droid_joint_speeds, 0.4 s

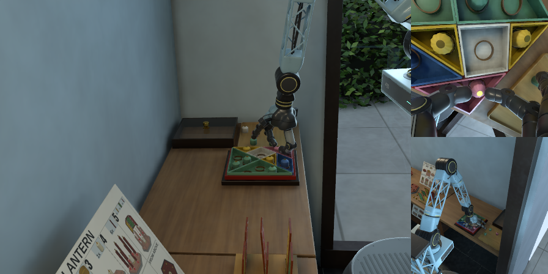R joints -11 41 -16 132 2 2 57, 549 -81 846, 11 -18 -98, 49 -84 21, 20, tips 0 -25 158, 30 106 171, 0 18 161, -30 105 171. Torso joints 570. Base. Camera 762 1536 1551, 3 -93 -37, -100 0 -6

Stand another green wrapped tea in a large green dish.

[-0.01, -0.16, -0.04, 0.02, -0.02, 0.16, -0.04, 0.78, 0.000, -0.017, 0.000, 0.000, 0.039, -0.027, 0.000, 0.020, -0.002, 0.000, 0.038, -0.027, 0.000, 0.000, 0.000, 0.000]
